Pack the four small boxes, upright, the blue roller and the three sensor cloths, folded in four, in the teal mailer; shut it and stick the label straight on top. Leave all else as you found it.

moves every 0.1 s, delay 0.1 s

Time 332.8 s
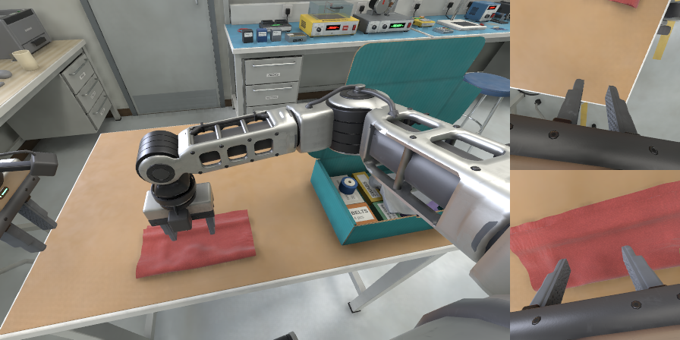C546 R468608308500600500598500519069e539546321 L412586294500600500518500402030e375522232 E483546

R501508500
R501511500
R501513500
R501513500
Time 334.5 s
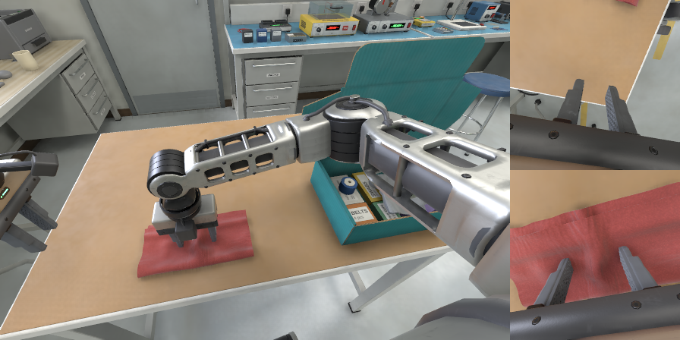C546 R469616308500600500598500519062e539550320 L412587294500600500518500402030e375522233 E483546

hold
hold
R501503500499500499490
R501503500499500499490
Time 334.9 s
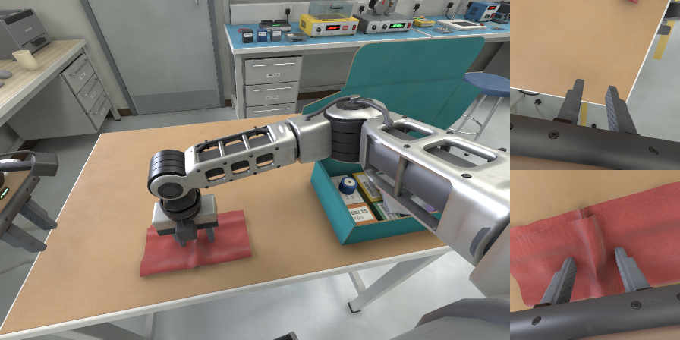C546 R469616308500600501598500519052e539550320 L412587294500600500518500402030e375522233 E483546

R501503499500500500500
hold
hold
R500503500500500499490
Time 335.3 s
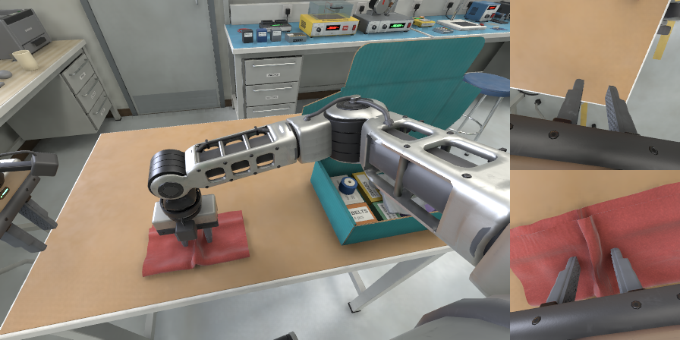C546 R469616308499600501598501518042e539550320 L412587294500600500518500402030e375522233 E483546

R500503500500500499490
hold
R501503499499500500503
R501503499499500500490
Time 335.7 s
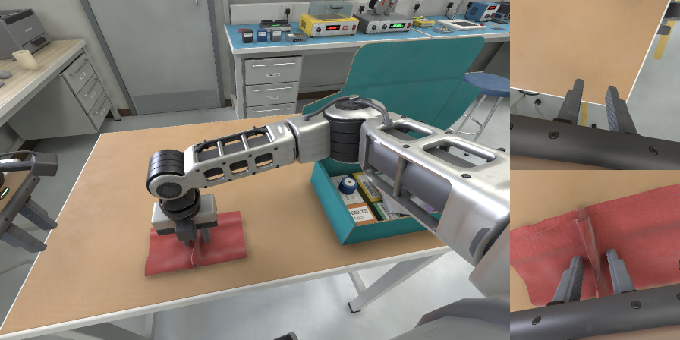C546 R469616308500600501598500518035e539550320 L412587294500600500518500402030e375522233 E483546

R501503499500500500490
hold
hold
R501503500500500499492
